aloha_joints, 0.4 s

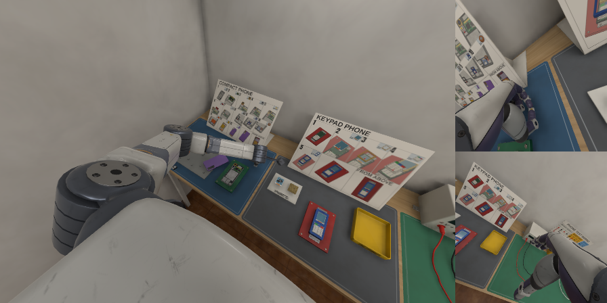R joints -9 77 45 125 -98 94 -155, 405 -425 1266, 0 0 -100, 100 0 0, 96, tips 15 -12 123, 21 106 124, 4 106 125, -13 107 122, -28 104 102. L joints 51 38 -81 86 21 -68 81, 595 231 858, -3 8 -100, -95 -32 0, 0, tips 17 -35 106, 19 -55 108, 7 -43 69, -10 -41 61, -21 -40 55. Torso joints 832. Head 39 50. Camera 110 48 1539, 50 40 -77, 62 -78 0
[0.890, 0.659, -1.416, 1.499, 0.363, -1.182, 1.419, 0.00, 0.017, -0.035, 0.106, 0.019, -0.055, 0.108, 0.007, -0.043, 0.069, -0.010, -0.041, 0.061, -0.021, -0.040, 0.055, -0.162, 1.343, 0.791, 2.182, -1.715, 1.635, -2.699, 1.00, 0.015, -0.012, 0.123, 0.021, 0.106, 0.124, 0.004, 0.106, 0.125, -0.013, 0.107, 0.122, -0.028, 0.104, 0.102, 0.832, 0.673, 0.873]

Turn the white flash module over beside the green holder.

[0.779, 0.794, -1.322, 1.539, 0.375, -0.804, 1.557, 0.00, 0.018, -0.037, 0.106, 0.020, -0.053, 0.107, 0.007, -0.043, 0.069, -0.010, -0.041, 0.061, -0.021, -0.040, 0.056, -0.163, 1.343, 0.790, 2.182, -1.717, 1.634, -2.699, 1.00, 0.015, -0.012, 0.123, 0.021, 0.106, 0.124, 0.004, 0.106, 0.125, -0.013, 0.107, 0.122, -0.028, 0.104, 0.102, 0.832, 0.672, 0.873]
